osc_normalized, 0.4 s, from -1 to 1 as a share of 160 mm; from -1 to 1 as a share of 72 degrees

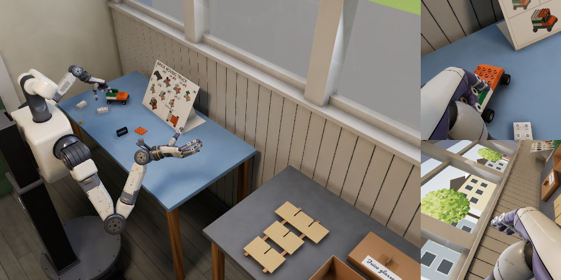R 480 -470 367, 93 -1 36, -2 -100 1, 96, tips 15 -12 123, 21 106 124, 4 106 125, -13 107 122, -28 104 102. L 547 466 92, -2 -32 -95, -100 4 0, 59, tips 15 4 124, 15 -97 126, 6 -43 74, -10 -40 64, -22 -39 58. Base. Camera -289 -1476 1410, 51 57 -65, 74 -67 -2

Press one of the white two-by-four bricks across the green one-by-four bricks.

[0.000, 0.000, 0.000, 0.000, 0.000, 0.000, -1.00, 0.000, 0.000, 0.000, 0.000, 0.000, 0.000, 0.000, 0.000, 0.000, 0.000, 0.000, 0.000, 0.000, 0.000, 0.000, -0.141, -0.062, -0.161, 0.089, -0.022, -0.243, -0.23, 0.000, 0.000, 0.000, 0.000, 0.000, 0.000, 0.000, 0.000, 0.000, 0.000, 0.000, 0.008, 0.000, 0.000, 0.000, 0.000, 0.000, 0.000]
